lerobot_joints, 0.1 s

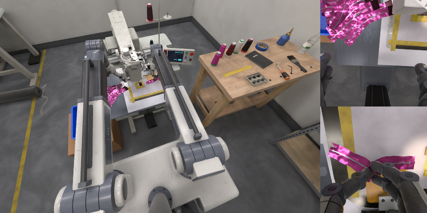R joints 6 84 261 1 -85 -97, 724 -238 856, 0 2 -100, -2 100 2, 0, tips 0 -10 146, 12 4 147, -12 3 146. L joints -9 100 151 0 -99 99, 607 81 1017, 0 0 -100, 0 -100 0, 126, tips 0 75 145, 12 -74 147, -12 -74 147. Torso joints 658. Camera 25 -23 1612, 48 -17 -86, -33 -94 0
{"right_j1.pos": 6.1, "right_j2.pos": 84.4, "right_j3.pos": 260.8, "right_j4.pos": 1.0, "right_j5.pos": -84.7, "right_j6.pos": -97.4, "right_grip.pos": 0, "right_thumb_x.pos": 0.0, "right_thumb_y.pos": -9.6, "right_thumb_z.pos": 145.5, "right_index_x.pos": 11.5, "right_index_y.pos": 3.6, "right_index_z.pos": 146.7, "right_middle_x.pos": -11.5, "right_middle_y.pos": 3.2, "right_middle_z.pos": 146.4, "left_j1.pos": -9.2, "left_j2.pos": 99.5, "left_j3.pos": 150.6, "left_j4.pos": -0.1, "left_j5.pos": -99.4, "left_j6.pos": 99.2, "left_grip.pos": 100, "left_thumb_x.pos": 0.0, "left_thumb_y.pos": 75.2, "left_thumb_z.pos": 145.4, "left_index_x.pos": 11.5, "left_index_y.pos": -74.1, "left_index_z.pos": 146.5, "left_middle_x.pos": -11.5, "left_middle_y.pos": -74.1, "left_middle_z.pos": 146.5, "t1.pos": 658.2}

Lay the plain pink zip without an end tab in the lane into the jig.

{"right_j1.pos": 6.1, "right_j2.pos": 83.2, "right_j3.pos": 268.9, "right_j4.pos": 0.9, "right_j5.pos": -83.4, "right_j6.pos": -98.3, "right_grip.pos": 0, "right_thumb_x.pos": 0.0, "right_thumb_y.pos": 2.0, "right_thumb_z.pos": 140.1, "right_index_x.pos": 11.5, "right_index_y.pos": -5.2, "right_index_z.pos": 142.5, "right_middle_x.pos": -11.5, "right_middle_y.pos": -5.4, "right_middle_z.pos": 142.3, "left_j1.pos": -9.2, "left_j2.pos": 99.5, "left_j3.pos": 150.3, "left_j4.pos": -0.1, "left_j5.pos": -99.4, "left_j6.pos": 99.2, "left_grip.pos": 100, "left_thumb_x.pos": 0.0, "left_thumb_y.pos": 75.2, "left_thumb_z.pos": 145.4, "left_index_x.pos": 11.5, "left_index_y.pos": -74.1, "left_index_z.pos": 146.5, "left_middle_x.pos": -11.5, "left_middle_y.pos": -74.1, "left_middle_z.pos": 146.5, "t1.pos": 658.2}
